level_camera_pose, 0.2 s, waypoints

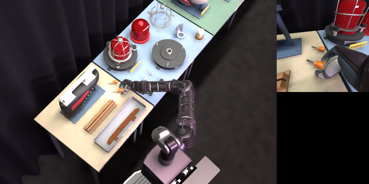R -26 1907 981, -55 80 -23, -25 11 96, 24, tips 13 14 104, 13 64 105, 5 36 62, -8 34 55, -18 33 50. Base. Camera 1922, 4 89 45, 100 -4 0
R493977495445580477475511596024t500500500i500500500m500500500r500500500l500500500 B500500500

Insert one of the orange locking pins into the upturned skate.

R494977495445581477475511596022t500503500i500498500
